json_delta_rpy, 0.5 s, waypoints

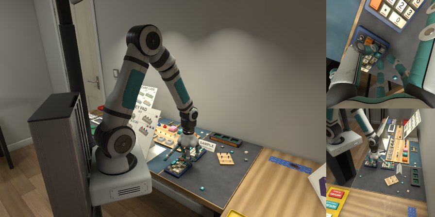R 411 156 52, 0 0 -100, 23 -97 0, 29, tips 0 -22 147, 112 -37 129, 13 18 147, -13 18 147, -113 -37 129. Base. Camera 55 -645 644, 26 90 -34, 96 -28 -2

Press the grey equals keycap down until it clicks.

{"arm": {"position": {"x": 11.1, "y": -26.9, "z": 4.1}, "rotation": {"roll": -10.1, "pitch": -2.5, "yaw": 0.2}, "grip": 0.33, "thumb": {"thumb_x": 0.0, "thumb_y": -11.7, "thumb_z": 0.0}, "index": {"index_x": -0.1, "index_y": -0.1, "index_z": 0.1}, "middle": {"middle_x": 7.6, "middle_y": 9.8, "middle_z": -0.1}, "ring": {"ring_x": -7.2, "ring_y": 9.6, "ring_z": 0.0}, "little": {"little_x": 0.8, "little_y": -0.2, "little_z": 0.5}}, "base": {"forward": -0.1, "left": 0.1, "turn_left": 0.0}}
